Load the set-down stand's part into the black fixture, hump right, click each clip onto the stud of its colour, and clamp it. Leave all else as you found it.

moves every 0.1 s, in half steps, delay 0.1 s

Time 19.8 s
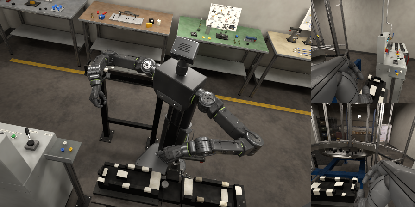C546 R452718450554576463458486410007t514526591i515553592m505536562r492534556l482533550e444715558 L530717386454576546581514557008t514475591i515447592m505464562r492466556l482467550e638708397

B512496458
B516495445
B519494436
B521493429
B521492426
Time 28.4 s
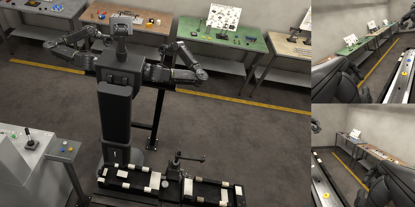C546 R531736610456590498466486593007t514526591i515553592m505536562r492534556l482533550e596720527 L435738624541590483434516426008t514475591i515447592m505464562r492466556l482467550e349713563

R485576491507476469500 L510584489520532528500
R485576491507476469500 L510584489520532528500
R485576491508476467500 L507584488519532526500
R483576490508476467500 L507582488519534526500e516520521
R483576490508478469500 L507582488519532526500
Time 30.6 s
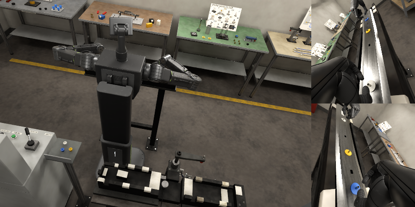C546 R525779608500600500433500574005t514527590i515552592m505536562r492534556l482533550e589735534 L438783621500600500405500468006t514473591i515448592m505464562r492466556l482467550e357727571

R499520498t501504498i501496498m500500499l500500499 L499520496t501496498i501504498m500500499l500500499
R499514498t500499501i500501501m500500501l500500501 L499514496t501492496i502508496m500500497r500500498l500500498
Rt500502499i500497499m500499500l500500499 Lt500501500i500499500m500500501r500500501l500500501
Rt499498501i499502501m500500501r500500501l500500501 Lt499504502i499496502r500500501l500500501
Rt500499501 Lt499505503m500500502
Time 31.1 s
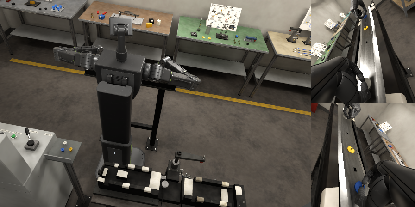C546 R525783608500600501433499574001t515530589i515549591m505536562r492534555l482533550e589737534 L438786621500600500405500468000t515469589i516452590m505464562r492467555l482467550e357728571

Rt500501501i500498501 Lt500499501i500501501
Rt500505501i500496501 Lt500494500i500504500
Rt500505500i501495500l500500499 Li500505500
Rt500504500i501495500 Li500505500
Rt500500499i500499499 Lt500502500i501505500
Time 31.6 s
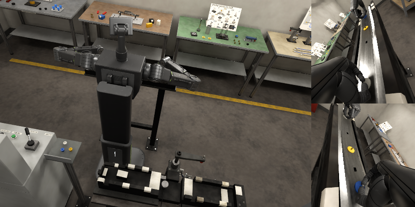C546 R525783608500600501433499574000t514532591i515547592m505536563r492534556l482533550e589737534 L438787621500600500405500468000t514468591i515452592m505464563r492467555l482467550e357728571

R499500498t502509494i502491494m500500498r500500498 Lt501493495i501508495m500500499r500500499l500500499
Rt503517487i503484487m500500497l501500498 Lt503483488i504515488m500500497r500500498l500500498
Rt504522483i504480483r500500497 Lt503480486i504516486r500500497l501500498
Rm500500497l501500498 Lm500500497l501500498
Rt504519488i503482487r500500498l501500498 Lt503481488i504516488m500500497r500500498l501500498
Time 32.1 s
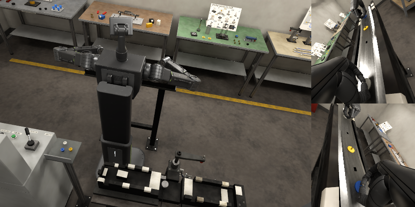C546 R525783608500600501433499574000t513533590i516545591m505537560r492534553l482533548e589737534 L438787621500600500405500468000t514468590i516455591m505464560r492467553l482467548e357728571

Rt504516490i503485490m500500497r500500498 Lt503485491i503513491r500500498
Ri503484489r500500498l500500498 Lt502489494i502510494m500500497r500500498l500500498
Rt505517488i504484488m500500497r500500498l500500498 Li502510493r500500498
Lm500500497r500500498l500500498
Ri504483487m500500498r500500498l500501498
Rt504518487m500501498r500501498
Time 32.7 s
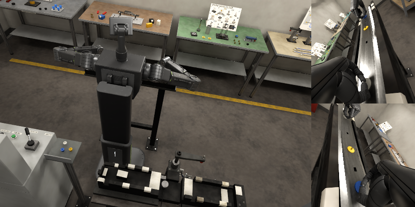C546 R525783609500600501433499574000t514533590i516545592m505537554r492534549l482534544e589737534 L438787621500600500405500468000t515467590i517455592m505464554r492467549l482467545e357728571

R499494496 L501496498m500499499r500499499l500499499
R499486496t505519486i505482486r500501499l500501499 L501486496
R499474498 L501474498
R499456498t505521484i505480483r500501499 L499456498t502487493i501511492m500499499r499499499l500499499
R499440498t505522483i505480482e507472513 L499440498t503485491i502513490
R500424500e506470517 L500426500t503483489i502515488
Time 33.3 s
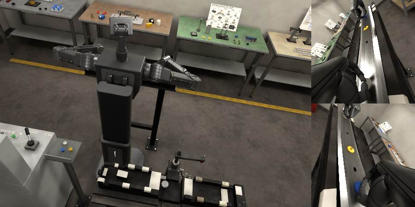C546 R525778609500600501433499574000t514533590i516545592m505538553r492535548l482535543e590734534 L438782621500600500405500468000t515467591i517455592m505462553r492466548l482465543e356726571

R503412505r499501499 L503412505t504481487i503517486r500499499
R507402513 L508402514t504479485i504519484e505468519
R509396520 L510394524t505477483i505520482r500499499
R513392526 L513392528
R513390528500502500500e493462543 L514390529r500499500
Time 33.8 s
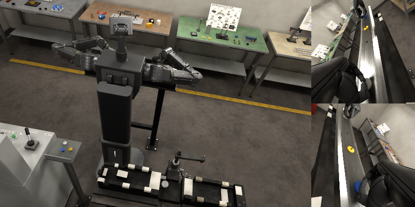C546 R526759611500600501433499574000t514533590i516545592m505538553r491536547l482535543e590728539 L439763624500600500405500468000t514467591i516454592m505462552r492464547l482465543e357720574

R511390528e496446542 L514390529
R511394526e499434537 L512394530499502498500
R510408522e496434534 L510408524
R508428516e498444523 L509428518
R504454509e498462515 L506454509
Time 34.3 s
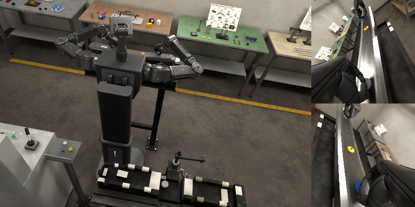C546 R529737618500600500434500575000t514533590i516545592m505538553r491536547l482535543e590715546 L442741631501600500405500468000t514467591i516454592m505462552r492464547l482465543e362714581

R502474501500500500500e498480509 L503476503
Re499490504
hold
hold
hold
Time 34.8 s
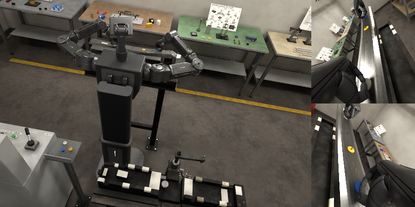C546 R529733619500600500434500575000t514533590i516545592m505538553r491536547l482535543e590712546 L442737632501600500405501469000t514467591i516454592m505462552r492464547l482465543e363713582

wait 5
L499498496 B500500497
B501498490
L499498496501500502500 B503496478
R503498497 B504494466
B505492455
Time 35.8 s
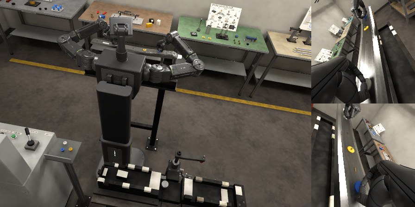C546 R535733616500600500437500578000t514533590i516545592m505538553r491536547l482535543e594712540 L448738633501600500404501473000t514467591i516454592m505462552r492464547l482465543e369713589

B506490446
B507488437
B507487430
B507486425
B508485421
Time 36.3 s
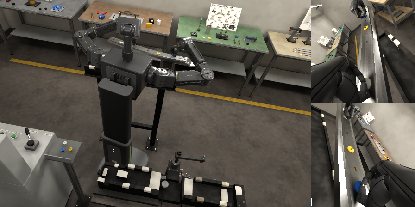C546 R565733601500600500455500590000t514533590i516545592m505538553r491536547l482535543e606712511 L484738637500600500400500495000t514467591i516454592m505462552r492464547l482465543e399713611

B508485419
B508485419
L499496496 B508486422
B508486426
B507487431
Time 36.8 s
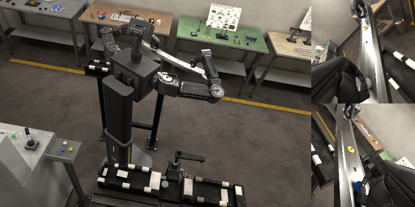C546 R598734571500600500483500599000t514533590i516545592m505538553r491536547l482535543e611712473 L531738628500600500403500524000t514467591i516454592m505462552r492464547l482465543e441713629

B506489437
B506491446
B505492456
B504494467
B502496479
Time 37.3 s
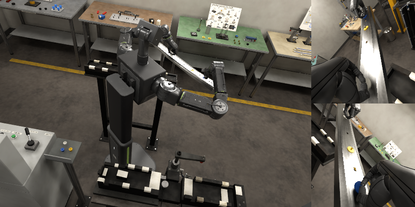C546 R615733544500600500503500600000t514533590i516545592m505538553r491536547l482535543e608712449 L560738614500600500410500543000t514467591i516454592m505462552r492464547l482465543e470713633

B501498490
B501499493
B503499486
B505498474
B507497462
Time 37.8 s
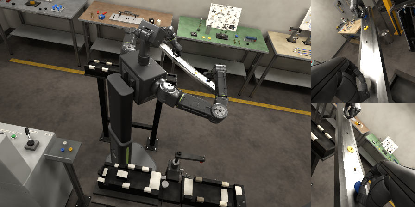C546 R617733539500600500508500600000t514533590i516545592m505538553r491536547l482535543e607712445 L566738611500600500412500547000t514467591i516454592m505462552r492464547l482465543e476713634

B509496452
B511495443
Rt506522483 B513494434
B514494428
B514493423
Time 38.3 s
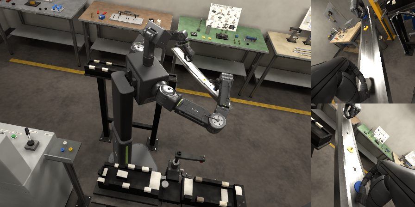C546 R628733513500600500529500596000t514533591i516545592m505538553r491536547l482535543e597712420 L594738594500600500423500564000t514467591i516454592m505462552r492464547l482465543e514713635

Lt507478483i506521481 B514493421
B515492419
B515493420
B515493422
B514493427
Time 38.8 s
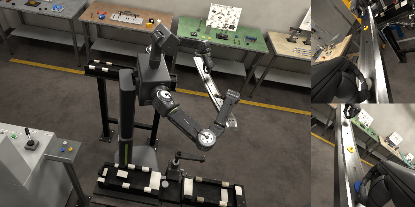C546 R633733477500600500553500585000t514533591i516545592m505538553r491536547l482535543e581712398 L621738564500600500443500582000t515467591i516455592m505462552r492464547l482465543e551713626

B513494433
B511495441
B509496450
B507496460
B506497470
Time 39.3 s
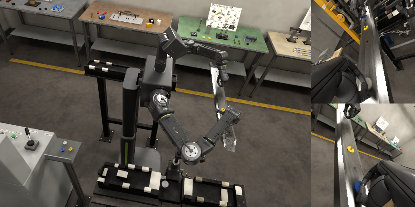C546 R629733443500600500572500569000t514533591i516545592m505538553r491536547l482535543e558712379 L639738531500600500465500594000t515467591i516455592m505462552r492464547l482465543e588713607

B504499482
B502500492
B501501492
B503501483
B506502470
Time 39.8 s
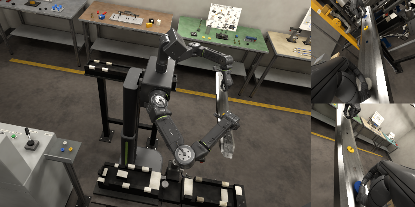C546 R627733436500600500576500565000t514533591i516545592m505538553r491536547l482535543e553712376 L642738523500600500471500596000t515467591i516455592m505462552r492464547l482465543e595713603

B508503458
B510504448
B512504440
B514505432
B514505426
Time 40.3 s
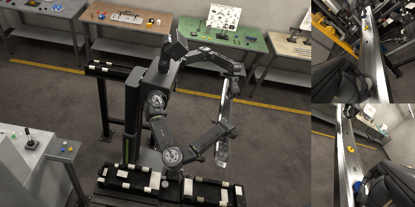C546 R619734417500600500586500550000t514533591i516545592m505538553r491536547l482535543e534713372 L650738500500600500488500599000t515467591i516455592m505462552r492464547l482465543e620713585

B515505422
B516505420
B516506419
B515505421
B515505425
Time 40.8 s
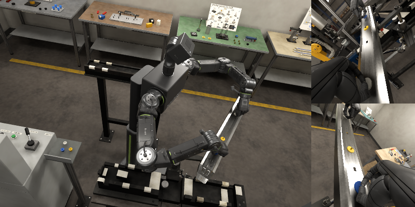C546 R599733391500600500597500523000t514533591i516545592m505538553r491536547l482535543e504712372 L652738462500600500517500599000t515467591i516455592m505462552r492464547l482465543e648713552

B514505430
B512505436
B511504444
B509503454
B507502465
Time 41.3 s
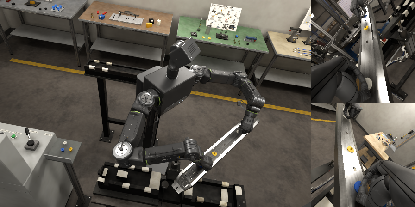C546 R580733376500600500600500502000t514533591i516545592m505538553r491536547l482535543e485712377 L647738433500600500538500592000t515467591i516455592m505462552r492464547l482465543e661713526

B505502476
B502501488
B501501493
B501502488
B502505477
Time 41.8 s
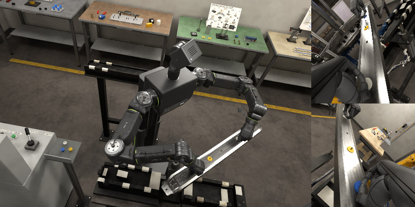C546 R571733371500600500600500493000t514533591i516545592m505538553r491536547l482535543e477712381 L643738423500600500546500589000t515467591i516455592m505462552r492464547l482465543e665713513

B503507465
B504509454
B505510444
B506512436
B506513430
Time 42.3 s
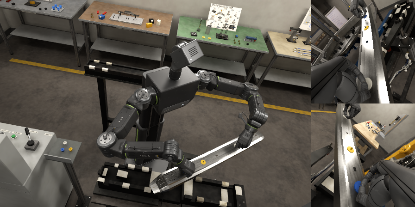C546 R556733368500600500597500478000t514533591i516545592m505538553r491536547l482535543e462712394 L635738408500600500559500581000t515467591i516455592m505462552r492464547l482465543e671713491

B506514425
B507514421
B508515419
B508515420
B507514422
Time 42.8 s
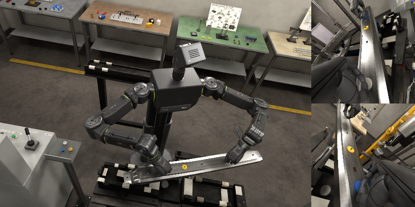C546 R527733368500600500587500451000t514533591i516545592m505538553r491536547l482535543e444712420 L613738384500600500580500561000t515467591i516455592m505462552r492464547l482465543e672713453

B507513426
B506513431
B505512438
B504510447
B504508457
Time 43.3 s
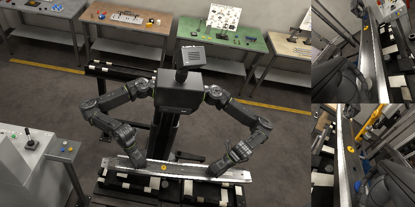C546 R502733376500600500572500431000t514533591i516545592m505538553r491536547l482535543e435712445 L590738369500600500592500539000t515467591i516455592m505462552r492464547l482465543e664713423

B503506468
B502504479
B501502490
hold
hold
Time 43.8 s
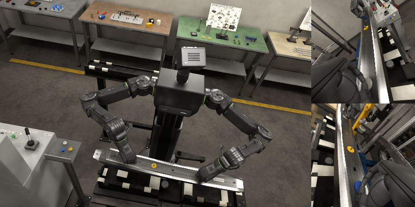C546 R494733379500600500566500425000t514533591i516545592m505538553r491536547l482535543e434712452 L581738365500600500595500530000t515467591i516455592m505462552r492464547l482465543e661713414

R505508505 L505508505
R509522504 L510522506
R519548503 L519548508500498500500
R526568504500498500500 L527568509
R533586506 L534584510
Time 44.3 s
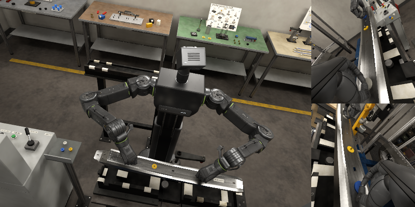C546 R496739379500600500566500425000t514533591i516545592m505538553r491536547l482535543e434715452 L583743366500600500595500531000t515467591i516455592m505462552r492464547l482465543e663716417

R534592506 L534592512500498500500
R531592507500498500500 L530592511
R522588505 L523588510
R512580505 L512580507
R505570505 L505570505
